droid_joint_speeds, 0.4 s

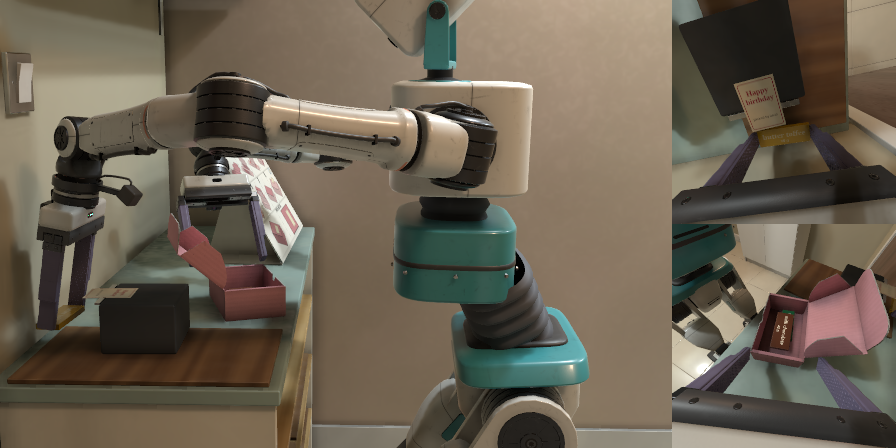R joints 72 40 -70 85 -67 87 -75, 451 -100 71, -29 55 -79, 89 46 0, 122. L joints 101 31 -110 68 -82 73 -142, 621 229 61, 17 0 -98, -2 100 0, 93. Torso joints 288. Base. Camera 104 1290 412, 10 -98 -19, -99 -10 1

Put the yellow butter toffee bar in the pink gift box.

[0.00, 0.00, 0.00, 0.00, 0.00, 0.00, 0.00, 0.04, 0.32, 0.21, 0.07, 0.53, 0.03, 0.27, 0.39, 0.29, 0.000, 0.000, 0.000, 0.000]
